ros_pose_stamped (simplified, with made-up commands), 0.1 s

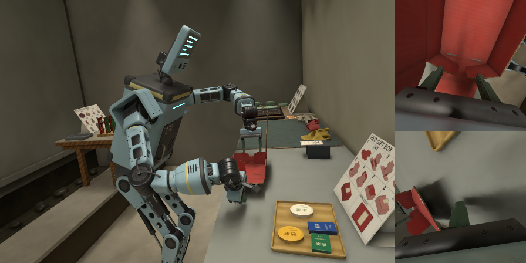R 512 -324 29, 10 60 -80, -14 -78 -61, 0. L 501 139 82, 2 -11 -99, -100 -5 -1, 76. Base. Camera 683 -1320 546, -31 93 -22, 95 29 -11
right_pose: {position: {x: 0.5118, y: -0.3244, z: 0.0293}, orientation: {x: -0.944, y: 0.081, z: -0.026, w: 0.319}}
right_gripper: {position: 0.0000}
left_pose: {position: {x: 0.5009, y: 0.1391, z: 0.0825}, orientation: {x: 0.723, y: -0.688, z: 0.044, w: 0.033}}
left_gripper: {position: 0.0760}
base: {forward: 0.0000, left: 0.0000, turn_left: 0.000}

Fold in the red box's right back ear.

right_pose: {position: {x: 0.5125, y: -0.3243, z: 0.0286}, orientation: {x: -0.944, y: 0.081, z: -0.025, w: 0.319}}
left_pose: {position: {x: 0.4989, y: 0.1388, z: 0.0726}, orientation: {x: 0.724, y: -0.688, z: 0.039, w: 0.035}}
left_gripper: {position: 0.0764}
